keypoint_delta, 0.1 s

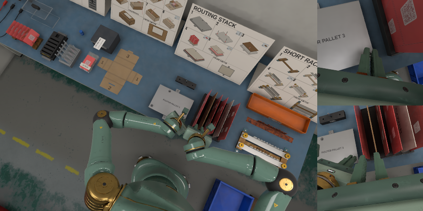R 190 930 85, 25 84 48, 89 -1 -45, 17. L 131 1048 141, 40 87 29, 58 1 -81, 5. Base. Camera 1101, 0 98 20, 100 0 0

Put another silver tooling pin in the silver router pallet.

R500500500 L500505499498499505503499497 B500500500
